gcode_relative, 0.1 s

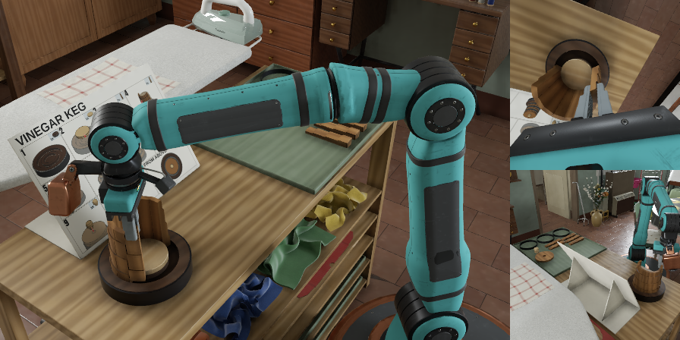R 528 456 167, 0 0 -100, -56 83 0, 10. Camera -172 965 938, 49 -63 -60, -79 -62 0

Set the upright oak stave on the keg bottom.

G91 G1 X0.9 Y0.0 Z-3.1 A0.0 B0.0 C0.0 S0.1
